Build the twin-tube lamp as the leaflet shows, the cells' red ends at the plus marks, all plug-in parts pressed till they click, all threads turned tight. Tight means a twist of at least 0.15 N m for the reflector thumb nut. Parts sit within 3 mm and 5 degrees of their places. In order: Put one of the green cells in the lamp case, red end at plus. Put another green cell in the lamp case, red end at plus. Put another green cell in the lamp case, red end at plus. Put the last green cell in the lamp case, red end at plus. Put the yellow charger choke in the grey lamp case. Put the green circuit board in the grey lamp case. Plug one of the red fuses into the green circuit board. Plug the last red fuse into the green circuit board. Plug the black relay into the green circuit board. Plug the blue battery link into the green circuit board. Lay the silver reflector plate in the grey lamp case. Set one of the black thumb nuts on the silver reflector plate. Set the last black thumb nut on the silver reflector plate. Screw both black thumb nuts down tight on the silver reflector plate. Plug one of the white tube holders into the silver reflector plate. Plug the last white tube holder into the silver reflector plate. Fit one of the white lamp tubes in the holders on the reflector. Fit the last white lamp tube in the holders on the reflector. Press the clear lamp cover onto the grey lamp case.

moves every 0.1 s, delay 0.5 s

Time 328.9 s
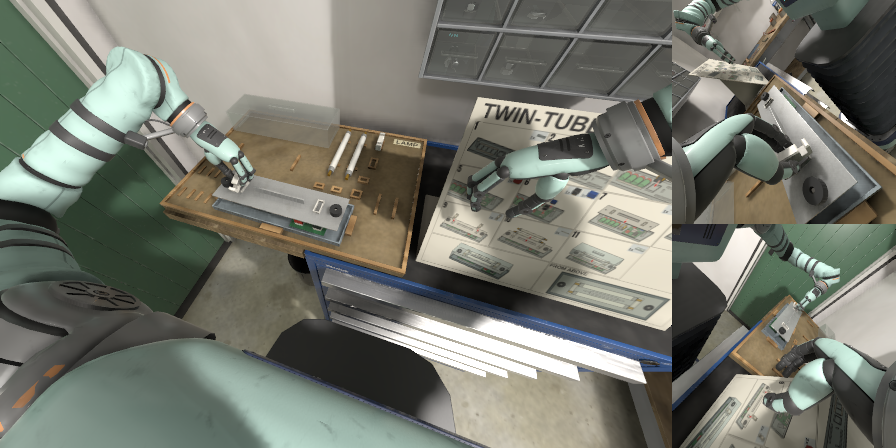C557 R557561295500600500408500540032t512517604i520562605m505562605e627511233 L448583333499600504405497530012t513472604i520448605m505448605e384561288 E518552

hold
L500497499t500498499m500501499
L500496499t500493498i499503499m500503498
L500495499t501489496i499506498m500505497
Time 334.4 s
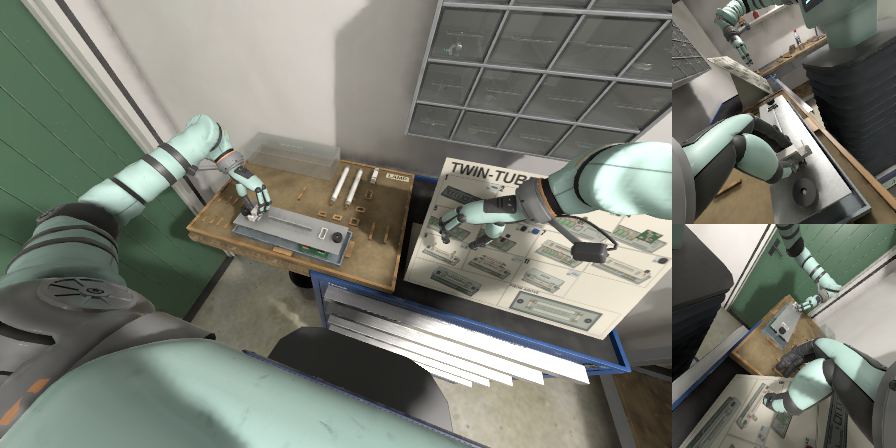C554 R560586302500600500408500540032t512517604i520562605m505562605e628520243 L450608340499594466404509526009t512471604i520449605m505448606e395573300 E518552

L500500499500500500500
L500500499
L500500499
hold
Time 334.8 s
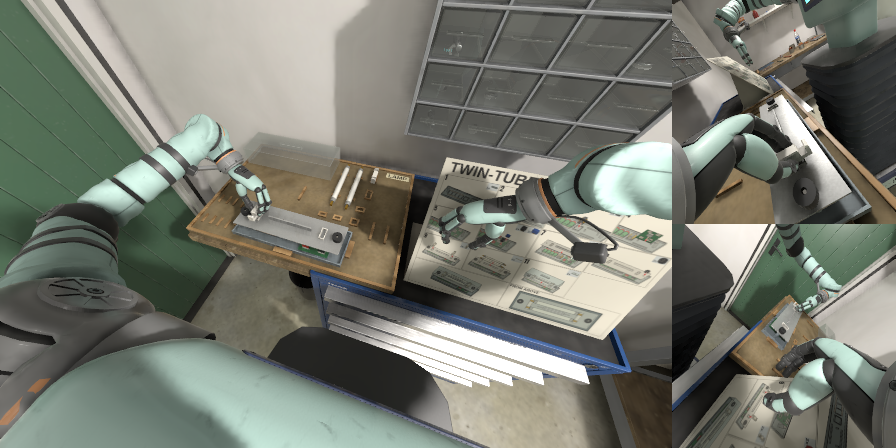C554 R560586302500600500408500540032t512517604i520562605m505562605e628520243 L450608341499594467404508526009t512471604i520449605m506448605e395573300 E518552

hold
hold
hold
Lt501494498i499504499m500502499
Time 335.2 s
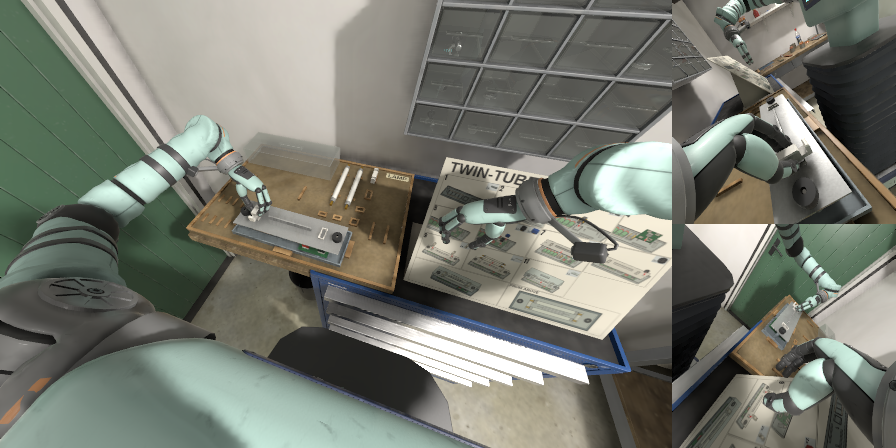C554 R560586302500600500408500540032t512517604i520562605m505562605e628520243 L450609341500594467404508525009t513471604i520449605m506449605e395573300 E518552

L500498499t500501500i500501500m500501500
Li500499500m500499500
Lt500501500i500498500m500498500
L500498498t500502500i500497500m500498500
L500498498501500500500t500503500i500497500m500497500
L500497498506501500500t500505500i500496500m500496500
L501497497511502499500
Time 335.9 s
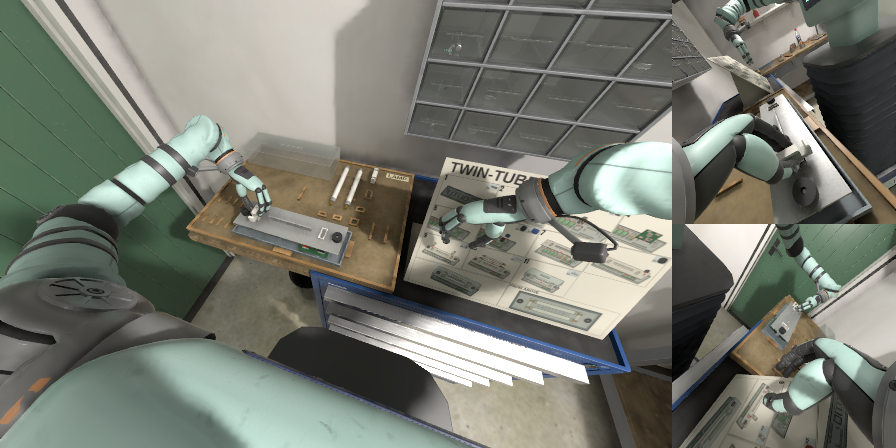C554 R560586302500600500408500540032t512517604i520562605m505562605e628520243 L450609341500594467404508525012t513472604i520448606m506448605e395573300 E518552

L501496496513503499500t500503501m499498500
L501495496513503499500t500502501
L501496497513503499500
L500497497512503500500e498508491
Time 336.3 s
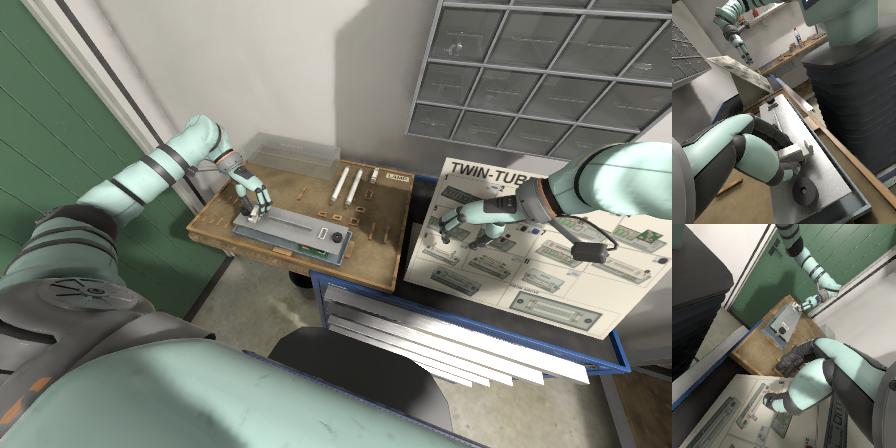C554 R560586302500600500408500540032t512517604i520562605m505562605e628520243 L450608341499596471404507526018t513475604i520445606m506444605e394573299 E518552

L500497498509502500500
L501497498506501500500
hold
hold
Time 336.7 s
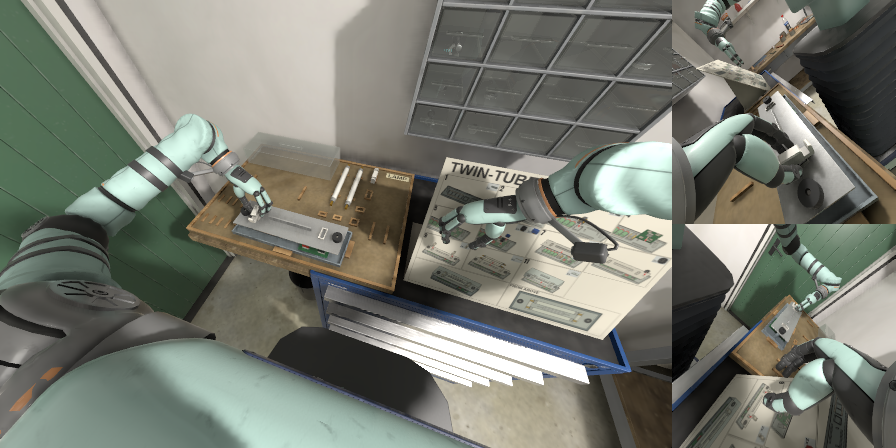C554 R560585302500600500408500540032t512517604i520562605m505562605e628520243 L450607340500600491405503532023t513479605i520443606m505442605e391575294 E518552

hold
L500499499
hold
hold
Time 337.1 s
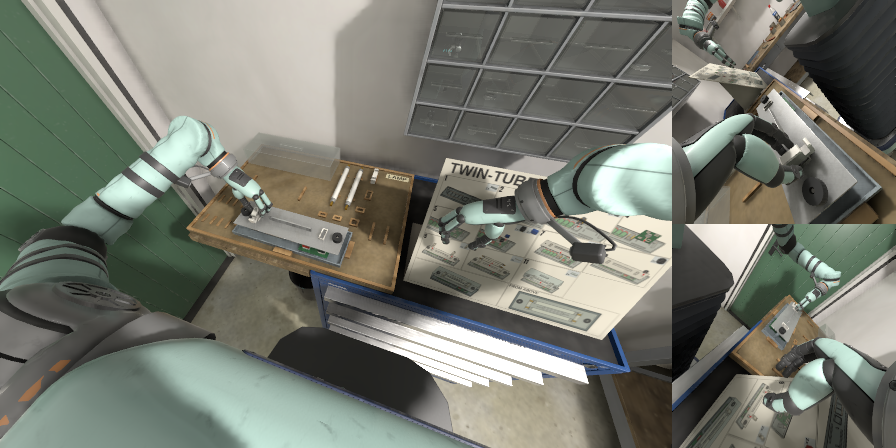C554 R560586302500600500408500540032t512517604i520562605m505562605e628521243 L451607340500600500406500534024t513479605i520443606m505442605e391578292 E518552

L500498497506499498500
L500498495512499496500
L499499495513498496500
L499499496511498497500
L499498497507499498500
L500499498504500499500
hold
